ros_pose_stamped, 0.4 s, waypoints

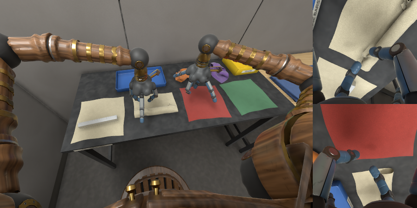R 579 -325 95, 0 0 -100, -57 82 0, 40, tips 0 -30 179, 146 0 157, 0 30 179, -146 0 158. L 552 -20 87, 4 -1 -100, -20 -98 0, 33, tips 0 27 177, 144 0 159, 0 -26 177, -143 0 160. Base. Head -10 54. Camera 109 -15 652, 58 -10 -81, -17 -99 0
right_pose: {position: {x: 0.5786, y: -0.3254, z: 0.0952}, orientation: {x: 0.300, y: -0.954, z: 0.001, w: 0.002}}
right_gripper: {position: 0.0401}
right_thumb: {thumb_x: 0.0000, thumb_y: -0.0299, thumb_z: 0.1788}
right_index: {index_x: 0.1457, index_y: -0.0002, index_z: 0.1573}
right_middle: {middle_x: -0.0004, middle_y: 0.0298, middle_z: 0.1791}
right_ring: {ring_x: -0.1456, ring_y: 0.0000, ring_z: 0.1579}
left_pose: {position: {x: 0.5517, y: -0.0203, z: 0.0874}, orientation: {x: 0.995, y: -0.100, z: 0.021, w: 0.001}}
left_gripper: {position: 0.0332}
left_thumb: {thumb_x: 0.0000, thumb_y: 0.0270, thumb_z: 0.1775}
left_index: {index_x: 0.1445, index_y: 0.0000, index_z: 0.1590}
left_middle: {middle_x: -0.0002, middle_y: -0.0258, middle_z: 0.1769}
left_ring: {ring_x: -0.1429, ring_y: 0.0001, ring_z: 0.1605}
base: {forward: 0.0000, left: 0.0000, turn_left: 0.000}
head: {pan: -0.172, tilt: 0.942}

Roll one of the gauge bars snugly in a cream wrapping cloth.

right_pose: {position: {x: 0.6139, y: -0.2298, z: 0.0682}, orientation: {x: 0.262, y: -0.965, z: 0.001, w: 0.001}}
right_thumb: {thumb_x: 0.0000, thumb_y: -0.0300, thumb_z: 0.1788}
right_index: {index_x: 0.1457, index_y: -0.0002, index_z: 0.1572}
right_middle: {middle_x: -0.0004, middle_y: 0.0299, middle_z: 0.1791}
right_ring: {ring_x: -0.1461, ring_y: 0.0000, ring_z: 0.1579}
left_pose: {position: {x: 0.6084, y: 0.0223, z: 0.0790}, orientation: {x: 0.978, y: -0.209, z: -0.001, w: -0.001}}
left_gripper: {position: 0.0392}
left_thumb: {thumb_x: 0.0000, thumb_y: 0.0295, thumb_z: 0.1791}
left_index: {index_x: 0.1463, index_y: 0.0000, index_z: 0.1572}
left_middle: {middle_x: -0.0002, middle_y: -0.0295, middle_z: 0.1793}
left_ring: {ring_x: -0.1473, ring_y: 0.0001, ring_z: 0.1560}
base: {forward: 0.0000, left: 0.0001, turn_left: 0.000}
